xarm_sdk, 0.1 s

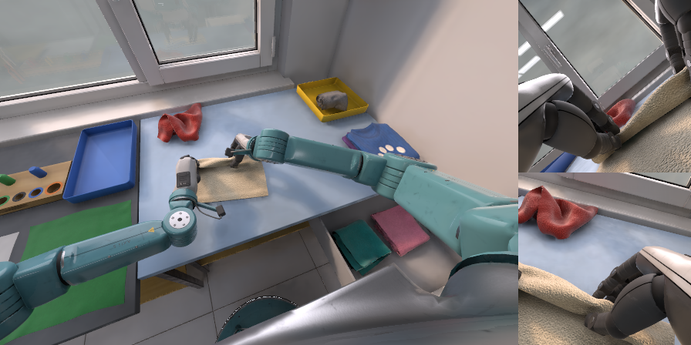R 596 -78 731, 13 45 -88, 97 -24 2, 15, tips 15 30 125, 21 60 126, 4 60 126. L 605 39 739, 72 -13 -68, -68 8 -73, 0, tips 14 -37 125, 21 -51 126, 4 -49 125. Base. Head -20 54. Camera 203 -25 1203, 55 -20 -81, -34 -94 0
right.set_servo_cartesian([596.0, -78.1, 731.4, 178.6, -28.1, 76.5])
right.set_gripper_position(135)
right.move_thumb(15.5, 29.8, 124.9)
right.move_index(21.2, 59.6, 125.9)
right.move_middle(3.9, 60.4, 126.0)
left.set_servo_cartesian([604.6, 38.7, 738.8, -132.9, -1.8, -98.7])
left.set_gripper_position(0)
left.move_thumb(14.5, -37.1, 125.2)
left.move_index(20.9, -50.6, 125.7)
left.move_middle(3.7, -49.4, 125.4)
base.move(0.0, 0.0, 0.0)
head.move(-20.1, 54.5)

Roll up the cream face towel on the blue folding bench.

right.set_servo_cartesian([596.0, -78.3, 730.9, 178.7, -28.0, 76.5])
right.set_gripper_position(65)
right.move_thumb(15.5, 33.8, 123.9)
right.move_index(21.2, 54.6, 124.9)
right.move_middle(3.9, 56.4, 125.0)
left.set_servo_cartesian([604.7, 38.8, 738.7, -132.9, -1.8, -98.7])
left.move_thumb(17.0, -57.7, 117.7)
left.move_index(20.2, -38.1, 120.6)
left.move_middle(4.7, -43.7, 122.3)
